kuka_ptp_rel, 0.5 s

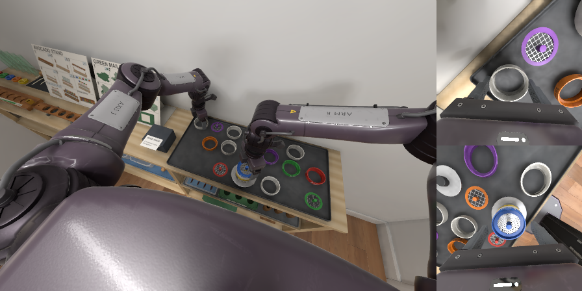R joints 96 12 -111 102 -69 2 55, 401 -2 115, 0 0 -100, -82 -57 0, 94. L joints 85 24 -126 43 -59 23 72, 619 314 28, 0 0 -100, -71 -71 0, 80. Torso joints 774. Base. Camera 123 26 670, 50 19 -85, 35 -94 0

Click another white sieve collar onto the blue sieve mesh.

R: PTP_REL {A1 2.21, A2 10.41, A3 -2.60, A4 3.34, A5 1.10, A6 0.30, A7 -5.53}
R: GRIP(94.6)
L: PTP_REL {A1 6.69, A2 5.61, A3 3.70, A4 13.96, A5 -4.85, A6 -5.44, A7 4.05}
L: GRIP(71.1)
SET_torso({t1 1.7})
